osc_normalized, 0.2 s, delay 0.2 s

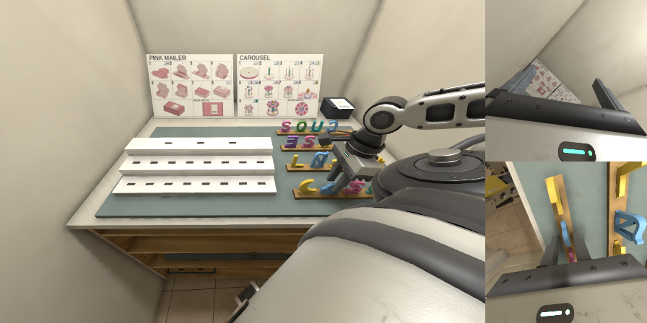R 171 -432 75, 5 7 -100, 79 -61 0, 28. L 458 83 763, 83 -54 -14, -38 -74 56, 110. Base. Head -38 44. Camera 105 -51 435, 57 -44 -69, -62 -79 0

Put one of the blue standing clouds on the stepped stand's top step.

[0.000, 0.000, -0.021, 0.000, 0.000, 0.000, 0.88, 0.000, 0.000, 0.000, 0.000, 0.000, 0.000, -1.00, 0.000, 0.000, 0.000, 0.000, 0.000]
